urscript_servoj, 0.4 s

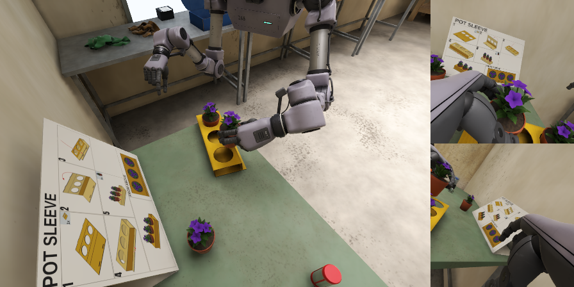R joints 11 -5 132 22 -82 -20, 523 -164 998, 44 23 -87, 77 40 50, 47, tips 15 4 124, 24 88 125, 5 43 74, -11 40 66, -27 37 59. L joints 26 22 103 73 -82 23, 561 186 1000, -19 -78 -59, -96 27 -6, 61, tips 15 -7 124, 24 -84 126, 5 -82 125, -12 -42 56, -28 -39 51. Torso joints 415. Base. Camera 936 416 1445, -52 -41 -75, -58 81 -4
servoj([0.1898, -0.0885, 2.3092, 0.3925, -1.4242, -0.3412]) # right
rq_move(130) # right
set_thumb([0.015, 0.004, 0.124]) # right
set_index([0.024, 0.088, 0.125]) # right
set_middle([0.005, 0.043, 0.074]) # right
set_ring([-0.011, 0.040, 0.066]) # right
set_little([-0.027, 0.037, 0.059]) # right
servoj([0.4539, 0.3857, 1.8053, 1.2818, -1.4393, 0.4022]) # left
rq_move(92) # left
set_thumb([0.015, -0.007, 0.124]) # left
set_index([0.024, -0.084, 0.126]) # left
set_middle([0.005, -0.082, 0.125]) # left
set_ring([-0.012, -0.042, 0.056]) # left
set_little([-0.028, -0.039, 0.051]) # left
set_torso([0.415])
set_base([0.000, 0.000, 0.0000])

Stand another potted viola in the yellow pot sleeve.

servoj([0.1898, -0.0901, 2.3084, 0.3925, -1.4232, -0.3420]) # right
set_index([0.024, 0.089, 0.125]) # right
servoj([0.4127, 0.2067, 1.8658, 1.1696, -1.5364, 0.3628]) # left
rq_move(132) # left
set_thumb([0.018, -0.022, 0.123]) # left
set_index([0.023, -0.077, 0.126]) # left
set_middle([0.005, -0.074, 0.124]) # left
set_ring([-0.012, -0.043, 0.056]) # left
set_little([-0.028, -0.040, 0.050]) # left
set_base([0.000, 0.000, 0.0002])
